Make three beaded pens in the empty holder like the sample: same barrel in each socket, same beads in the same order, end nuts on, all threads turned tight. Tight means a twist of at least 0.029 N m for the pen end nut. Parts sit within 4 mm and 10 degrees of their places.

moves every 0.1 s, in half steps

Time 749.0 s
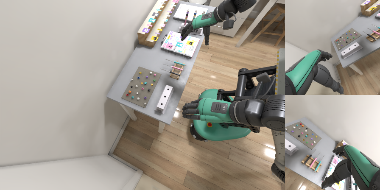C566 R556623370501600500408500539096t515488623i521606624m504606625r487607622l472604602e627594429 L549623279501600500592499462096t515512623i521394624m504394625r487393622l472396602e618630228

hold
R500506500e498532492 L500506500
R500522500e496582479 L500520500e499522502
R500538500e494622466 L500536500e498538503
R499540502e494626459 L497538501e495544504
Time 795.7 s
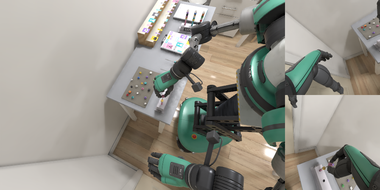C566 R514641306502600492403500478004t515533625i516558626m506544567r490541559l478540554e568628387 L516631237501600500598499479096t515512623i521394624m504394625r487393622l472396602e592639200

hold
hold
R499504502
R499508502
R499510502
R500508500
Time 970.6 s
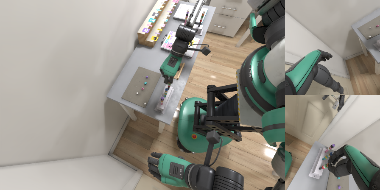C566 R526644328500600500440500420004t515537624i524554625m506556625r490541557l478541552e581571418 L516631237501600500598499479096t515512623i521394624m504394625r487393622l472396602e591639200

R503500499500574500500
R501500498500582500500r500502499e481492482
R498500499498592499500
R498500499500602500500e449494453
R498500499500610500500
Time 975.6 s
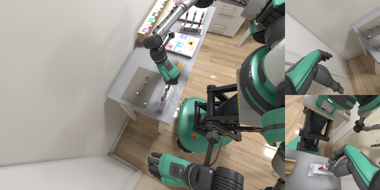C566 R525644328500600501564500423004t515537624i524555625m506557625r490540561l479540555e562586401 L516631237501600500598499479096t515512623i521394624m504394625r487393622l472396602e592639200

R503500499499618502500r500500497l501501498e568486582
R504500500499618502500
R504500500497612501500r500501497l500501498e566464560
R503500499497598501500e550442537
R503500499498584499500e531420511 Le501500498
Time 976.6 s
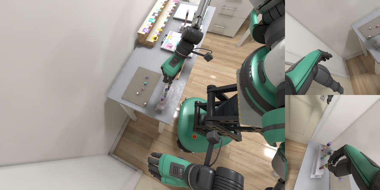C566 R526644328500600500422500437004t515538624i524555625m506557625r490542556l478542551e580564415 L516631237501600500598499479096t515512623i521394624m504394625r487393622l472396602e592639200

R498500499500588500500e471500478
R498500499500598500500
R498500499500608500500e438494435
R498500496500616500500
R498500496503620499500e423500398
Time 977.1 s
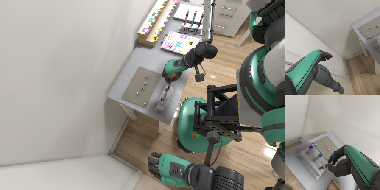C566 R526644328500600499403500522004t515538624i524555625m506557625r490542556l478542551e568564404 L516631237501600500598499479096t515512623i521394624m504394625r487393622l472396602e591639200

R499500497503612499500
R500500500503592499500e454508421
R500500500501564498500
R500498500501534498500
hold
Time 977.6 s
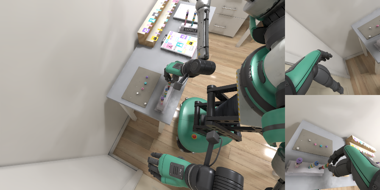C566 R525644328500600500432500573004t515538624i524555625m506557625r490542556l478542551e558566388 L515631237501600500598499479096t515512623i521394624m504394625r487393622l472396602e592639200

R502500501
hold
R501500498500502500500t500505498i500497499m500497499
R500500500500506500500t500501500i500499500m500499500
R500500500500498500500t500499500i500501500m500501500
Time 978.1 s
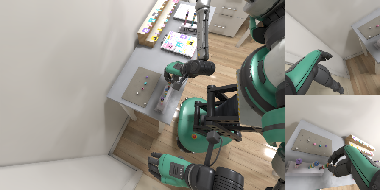C566 R526644328500600500433500575005t514537624i524555626m506557625r490542556l478542551e558566387 L516631237501600500598499479096t515512623i521394624m504394625r487393622l472396602e592639200

R500500500500472500500t500499500i499502500m500502500
R502500501500440500500t500498500i500503500m500503500
R502500504500410500500t500497500i500503500m500503500e543486569
R503500502500392500500t500496500i500504500m500505500
R503498502500384500500i500505500m500503500r500499502l500499502e569498595
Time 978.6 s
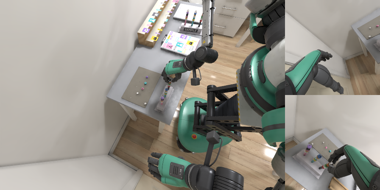C566 R526644328500600501401500517013t514533624i524560625m506562625r490542556l478542551e565564399 L516631237501600500598499479096t515512623i521394624m504394625r487393622l472396602e592639200

R503498502498384499500m500501500r500499504l500499503e575500589
R502498501497390501500t501499500i500502500r500497505l501497504
R500500500497398501500r500499506l501499505e552488542
R499500502497412501500r500500504
R496496502499426502500t500499500r500501503l500499503
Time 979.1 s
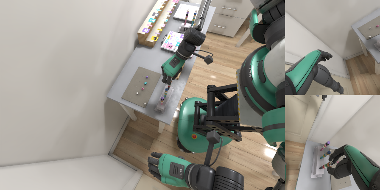C566 R526644328500600500425501434016t515532624i524563625m506562625r490541563l479539557e579562414 L516631237501600500598499479096t515512623i521394624m504394625r487393622l472396602e592639200

R497498501499434502500m500501500r500500502l500500502e507510509
R496498500499434502500r500500502l500500502e500546519
R496498500500430500500e491582523
R499500502500424500500r500500501e485600514
R499500502500416500500e477598500
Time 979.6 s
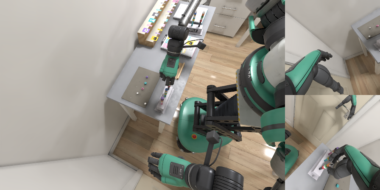C566 R526644328500600501477501403017t515531624i524563625m506563625r490541566l479539559e579576417 L515631237501600500598499479096t515512623i521394624m504394625r487393622l472396602e591639200

R499498502500402500500
R500502500500390500500
R498500496500382500500
R498500496500380500500e430516419
R497500498500380500500
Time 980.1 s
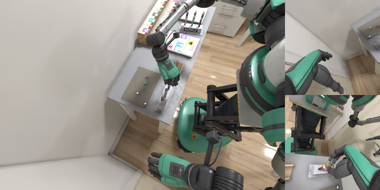C566 R525644328500600499567499426017t515531624i524563625m506563625r490540566l479539559e565588405 L515631237501600500598499479096t515512623i521394624m504394625r487393622l472396602e592639200

R498500499502382501500t500503500i500496500m500497500e441496407
R498500499503382502500t500504500i500495500m500496500
R498498499502386504500t500504500i500495500m500496500e459484415
R498500499503404502500t500504500i500494500m500496500e473470433
R497500501503430502500t500504500i500494500m500496500e484468453
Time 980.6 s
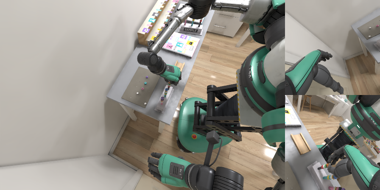C566 R525644328501600499599499510008t515535624i524557626m506558625r490540566l479539559e554586385 L516631237501600500598499479096t515512623i521394624m504394625r487393622l472396602e592639200

R497498501503464502500t500504500i500494500m500496500
R499498502502496501500t500499500i499499499m500496500
R499500502502528501500t500504498i499497498m500499499
R501500503502558501500t501509497i499496498m500498498r500500498l500500498e512502535
R501500503500588500500t501512496i499495498m500498498r500500497l501500497
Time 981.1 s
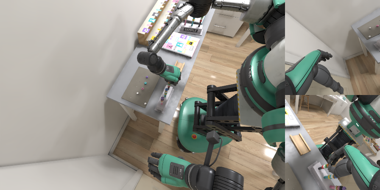C566 R525644328500600500600500493004t515536624i524554625m506557625r490541565l478539558e554585385 L515631237501600500598499479096t515512623i521394624m504394625r487393622l472396602e592639200

R501500503500608500500m500496498
R502500501500616500500t501509497r500500497l501501497
R503500502500618500500r500500497e555502591
R503500502497618501500l500500498
R503500502497618501500r500500497l500500498e572484587
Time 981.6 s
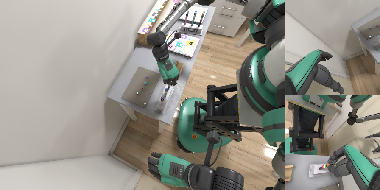C566 R525644328500600501547501412003t515537624i524554625m506557625r490540560l479540554e565586405 L515631237501600500598499479096t515512623i521394624m504394625r487393622l472396602e592639200

R504500500497618501500
R503500499497612501500r500501497l500501498e562462556
R503498499497598501500e548442533
R503500499500584500500e531422511
R503500499500576500500t502509498i499496499r499501498l500501499 Le500500500
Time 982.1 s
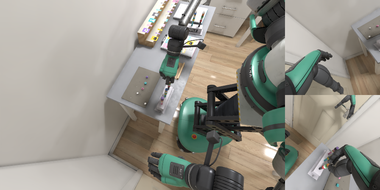C566 R526644329500600501462501408003t515537624i524554625m506557625r490541557l479541552e579574417 L516631237501600500598499479096t515512623i521394624m504394625r487393622l472396602e592638200

R503500499500572500500e510436487
R504502498498570499500
R503498499500570500500
R503500499500578500500
R501500498500588500500e469504474
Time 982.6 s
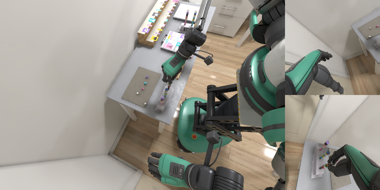C566 R526644328500600500414500449003t515538624i524554626m506557625r490542556l478542551e579565415 L516631237501600500598499479096t515512623i521394624m504394625r487393622l472396602e592639200

R499500497500598500500
R497500498500608500500e437494434
R497500498500616500500
R498500499501620498500e427500403
R499500497501612498500
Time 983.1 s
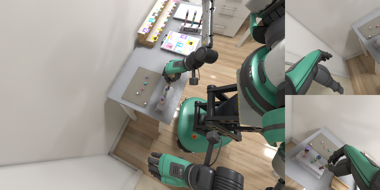C566 R526644328500600499409501542003t515538624i524554626m506557625r490542556l478542551e565565399 L516631237501600500598499479096t515512623i521394624m504394625r487393622l472396602e592639200

R501500498503592499500
R500498500503566499500e470510445
R502498501501534498500
hold
hold
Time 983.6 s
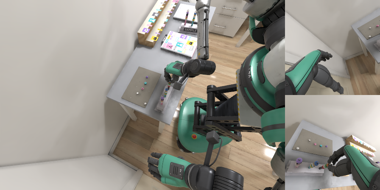C566 R526644328500600499432500573003t515538624i524554626m506557625r490542556l478542551e558566388 L515631237501600500598499479096t515512623i521394624m504394625r487393622l472396602e591639200

hold
R500500500500504500500t501505499i499497499m500497499r500501500
Rt500501500i500499500m500499500r500501500
R500500500500482500500t500499500i500501500m500501500r500499500
R500500500500452500500t500499500i500502500m500502500r500499500
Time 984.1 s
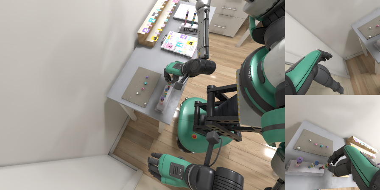C566 R525644328500600500427500568006t515536625i525555626m506558625r490542556l478542551e558567388 L515631237501600500598499479096t515512623i521394624m504394625r487393622l472396602e591639200

R502500501500418500500t500498500i500503500m500502500e536488561
R503500502500396500500t500498500i500503500m500503500
R503500502500384500500t500495500i500507500m500505500r500499502l500499501e568490594
R503500502500382500500m500504500r500499504l501497503
R502498501499388502500i499504500m500501500l501498505e569506576
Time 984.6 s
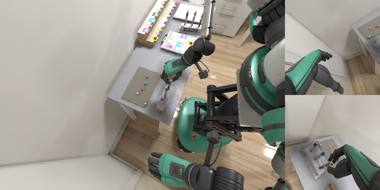C566 R526644328501600501402501482017t515531625i525562626m506564625r490540559l478540553e571565407 L516631237501600500598499479096t515512623i521394624m504394625r487393622l472396602e591639200

R502500501499396502500r500500506l500499503e556490550
R501498503497408501500m500499500l500500502
R499498502497422501500r500500504l500500502
R497498501497432501500
R495498501500434500500r500500502e501534514
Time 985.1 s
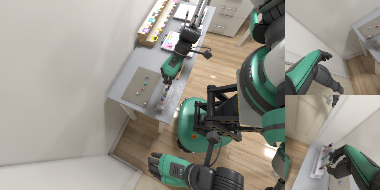C566 R526644328500600500439500421017t515531625i524563626m506563625r490540565l478539557e580563414 L516631237501600500598499479096t515512623i521394624m504394625r487393622l472396602e592639200

R496498500500430500500l501500502e492574521
R497500501500426500500e487598518
R499500502499422502500e483596506
R499500502499408502500l500500501
R500500500500392500500
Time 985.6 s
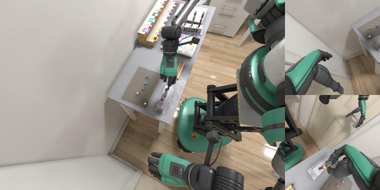C566 R526644329500600500505500400017t515531625i524563626m506563625r490540566l479539559e576583416 L516631237501600500598499479096t515512623i521394624m504394625r487393622l472396602e592639200

R499500497500382500500
R498500496500380500500
R497500498500380500500e433510414
R498500499502380501500t500503500i500496500m500498500
R498500499503382502500t500506500i500494500m500495500e447492406
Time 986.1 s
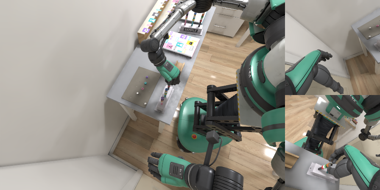C566 R525644328501600499589499454015t515532625i524561626m506562625r490540566l479539559e560589398 L515631237501600500598499479096t515512623i521394624m504394625r487393622l472396602e591639200

R498500499503384502500i500493500
R498498499503400502500t500506500i500493500m500495500e468474425
R498500499503422502500t500506500i500493500m500495500e481466447
R497500501502454504500t500501499i500498499m500498500
R499500502502484501500t500506498i499496498m500499499
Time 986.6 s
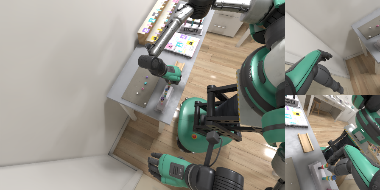C566 R525644328500600499598500520005t515535625i524555626m506556626r490540566l479539559e553584382 L516631237501600500598499479096t515512623i521394624m504394625r487393622l472396602e592639200

R499500502502518501500t501510496i498495497m500497497r500500497l500500498
R499500502500548500500t501512496m500496498l501500497e510500527
R501500503500580500500r500500497
R503500502500604500500i499494498m500495498r500500497l501501497
R503500502500616500500r500500497
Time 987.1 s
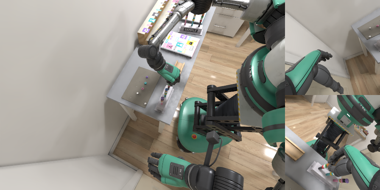C566 R525644328500600500592500460003t515538624i524554626m507557625r490540562l479540556e556585391 L515631237501600500598499479096t515512623i521394624m504394625r487393622l472396602e592639200

R502500504498618499500l500500498
R502500501498618499500r500500497l500500498e563496593
R502500501498618499500
R503500499500618500500r500501497l500501498e569476576
R504500500499616502500
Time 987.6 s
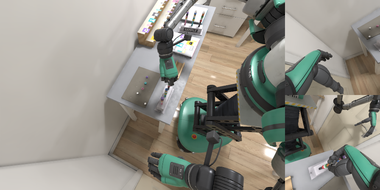C566 R525644328501600501513501401003t515537624i524553625m507557625r490541558l479540553e571584412 L516631237501600500598499479096t515512623i521394624m504394625r487393622l472396602e592639200

R503498499499602502500e555452544
R503500499497586501500t502510497i498496499m499494498r500501499l500501499e537426520
R503500499499578502500
R503500499500574500500e516428493
R503500499498570499500i499495498m500494497r499501499l500501499
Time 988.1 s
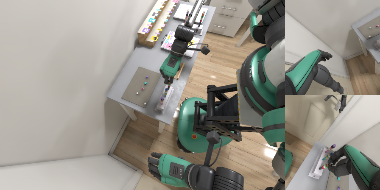C566 R526644328500600501443500418003t515537624i524554626m506557625r490542557l478541552e580568417 L516631237501600500598499479096t515512623i521394624m504394625r487393622l472396602e592639200

R503500499498568499500
R503500499500574500500
R500500500500586500500
R499500497500596500500e457502463
R499500497500606500500
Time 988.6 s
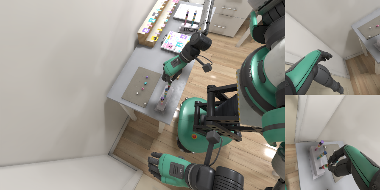C566 R526644328500600500403500476003t515538624i524554626m506557625r490542556l478542551e576565412 L516631237501600500598499479096t515512623i521394624m504394625r487393622l472396602e592639200

R497500498500614500500e429496420
R497498498500618500500
R498498499501616498500e433504402
R501500498501598498500
R501500498503576499500
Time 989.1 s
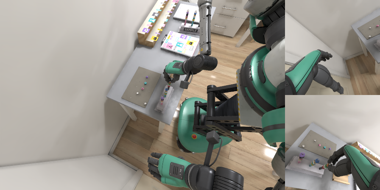C566 R525644328499600499423500564003t515537624i524554626m506557625r490542556l478542551e560566392 L515631237501600500598499479096t515512623i521394624m504394625r487393622l472396602e592639200

R503500499501544498500
hold
R502498501501502498500
hold
Rt501507498i499497499m499495498r500501500
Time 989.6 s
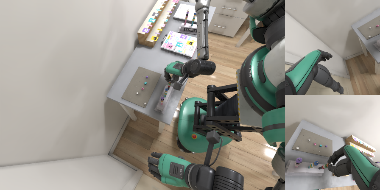C566 R526644328500600500432500573003t515537624i524554626m506557625r490542556l478542551e558568388 L516631237501600500598499479096t515512623i521394624m504394625r487393622l472396602e592639200

Rt501505498i499498499m500496498
R500500500500504500500t500502500i500499500m500499500r501500500
Rt500499500i500501500m500501500r500499500
R500498500500482500500t500499500m500502500e507492511
R500500500500452500500t500498500i500502500m500502500
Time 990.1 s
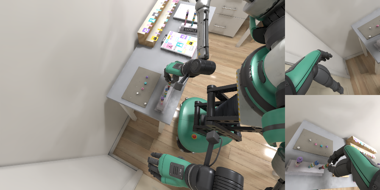C566 R525644328500600500427500568007t515535625i524555626m506559625r490542556l478542551e558567388 L515631237501600500598499479096t515512623i521394624m504394625r487393622l472396602e592639200

R502500501500418500500t500498500i500502500m500503500e538480562
R503500502500396500500t500495500i500507500m500505500r500500501l500499501
R503498502500384500500i500507500r500498503l501497503e567498598
R503498502499382502500t500497500m500502500r500499506l500499503e576504596
R501500503497388501500l501498505
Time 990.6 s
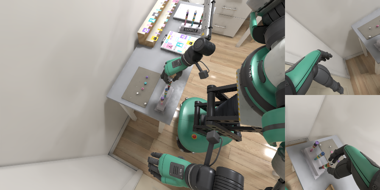C566 R526644328500600501402500482018t515531625i524563626m506564625r490540560l478540554e571565407 L516631237501600500598499479096t515512623i521394624m504394625r487393622l472396602e592639200

R502500501498396499500m500499500r500500503l501499504e559490554
R499500502498408499500r500500502l501500502e540478526
R497498501499422502500r500500502l500500502
R497498501497432501500r500500502l500500502
R497498501497434501500r500500502e502534515
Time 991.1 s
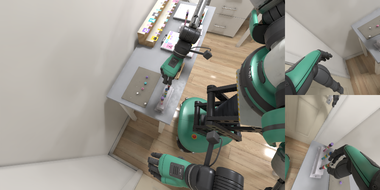C566 R526644328501600501438501421018t515530625i524563626m506563625r490541564l478539558e580563414 L516631237501600500598499479096t515512623i521394624m504394625r487393622l472396602e591639200

R497498501499430502500r500500502l500500502e495576525
R497500501499426502500e489598519
R499500502500422500500e481600505
R497500501500408500500l501500500
R498500499500392500500
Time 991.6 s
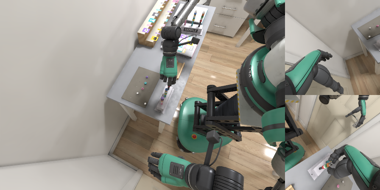C566 R526644329500600500505500400018t515530625i524563626m506563625r490541566l479539559e576583416 L516631237501600500598499479096t515512623i521394624m504394625r487393622l472396602e592639200

R499498497499382502500
R499500497499380502500
R498500499502380501500i499500499e433508414
R497500498502380501500t500503500i499496500m500498500
R497498498503382502500t500506500i500494500m500495500e445490405
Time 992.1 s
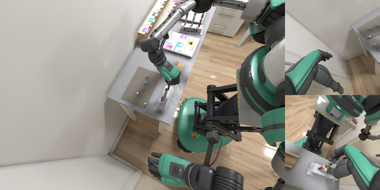C566 R525644328500600498589499454015t515532625i524561626m506562625r490541566l479539559e560589398 L515631237501600500598499479096t515512623i521394624m504394625r487393622l472396602e591639200

R499500497503384502500i500495500
R498500499503400502500t500506500i500493500m500495500e468474425
R500500500503422502500t500506500i500493500m500495500e481464447
R499498502503454502500t500501499i500499499m500495500
R499500502502484501500t500504498i499496498m500499499
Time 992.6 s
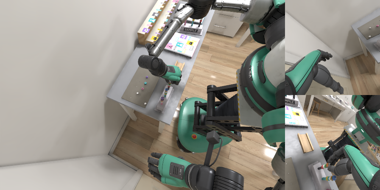C566 R525644328501600499598499520005t515535625i524556626m506555626r490541566l479539559e553584382 L516631237501600500598499479096t515512623i521394624m504394625r487393622l472396602e592639200

R499502502502520501500t501509497i498495498m500498498r500500499l500500499
R499500502502548501500t501511497r500500497l500500497e510498527
R501500503500580500500t501509498
R501500503500602500500i499495498m500496498r500500497
R501500503500614500500t502509497i499494498r500500497l501501498
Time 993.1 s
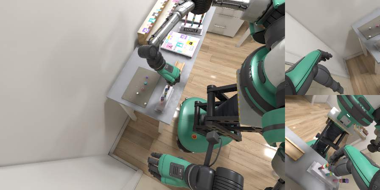C566 R525644328500600501592500461004t514537625i524555626m506557625r490540562l479539556e556585391 L515631237501600500598499479096t515512623i521394624m504394625r487393622l472396602e592639200

R502500504500618500500t502510497l501501498
R503500502497618501500t503511496m499495498r500500497l501501498e561498592
R504500500497618501500l500500498
R503500499497618501500r500501497l500500498
R503500499498616499500e565472562
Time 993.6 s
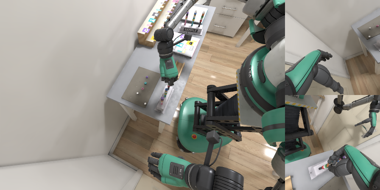C566 R525644329500600501514501401003t514537624i524554626m506557625r490541559l479540553e571585412 L516631237501600500598499479096t515512623i521394624m504394625r487393622l472396602e592639200

R503500499497604501500m500494497r500501498l500501498e553446541
R503500499499588502500e537424520
R503500499500578500500t504511497r500501498e524422503
R503500499500574500500
R503500499500570500500
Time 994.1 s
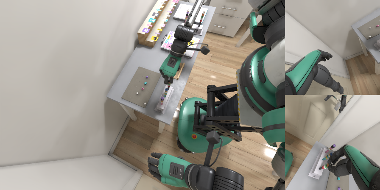C566 R526644328500600500443500418004t514537624i524553625m506559626r490542556l478541551e580569417 L516631237501600500598499479096t515512623i521394624m504394625r487393622l472396602e592639200

R503500499500568500500
R503502499501574498500
R500500500500586500500e476498481
R498500499500598500500t502509497i500500499r499501500l500501499
R498500499500608500500m500489495e440498441
